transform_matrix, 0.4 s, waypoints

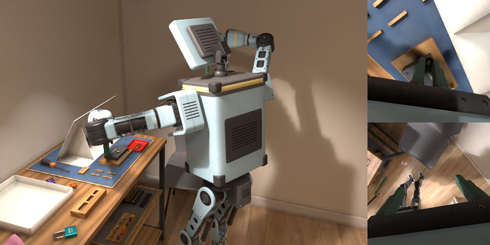R 436 -362 1259, 0 0 -100, 0 -100 0, 110. L 431 406 918, 2 0 -100, 99 -15 1, 16. Base. Camera -921 972 1728, 71 -58 -40, -62 -79 3
right matrix: 1.000 0.001 0.001 0.436 0.001 -1.000 0.001 -0.362 0.001 -0.001 -1.000 1.259; gripper: 0.110
left matrix: 0.147 0.989 0.015 0.431 0.989 -0.148 0.005 0.406 0.007 0.014 -1.000 0.918; gripper: 0.016
base: 0.000 0.000 0.000

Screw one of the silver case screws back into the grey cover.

left matrix: -0.723 0.690 0.009 0.431 0.691 0.723 0.009 0.406 -0.001 0.013 -1.000 0.918
